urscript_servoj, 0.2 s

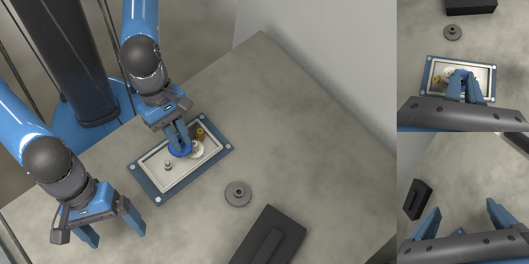R joints -22 5 101 0 -73 -139, 548 -27 124, 50 21 -84, -23 -91 -36, 94. L joints -20 -20 121 -18 -74 -146, 408 164 99, 52 12 -85, 22 -98 0, 15. Torso joints 814. Base. Camera 762 52 981, -37 16 -91, 40 92 0
servoj([-0.3810, 0.0867, 1.7622, 0.0052, -1.2763, -2.4305]) # right
rq_move(0) # right
servoj([-0.3550, -0.3571, 2.1156, -0.3096, -1.2904, -2.5496]) # left
rq_move(215) # left
set_torso([0.814])
set_base([0.000, 0.000, 0.0000])

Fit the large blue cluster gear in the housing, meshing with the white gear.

servoj([-0.3806, 0.0861, 1.7630, 0.0060, -1.2762, -2.4308]) # right
servoj([-0.3734, -0.3586, 2.1020, -0.3153, -1.2774, -2.5368]) # left
rq_move(255) # left
set_base([0.000, 0.000, 0.0001])
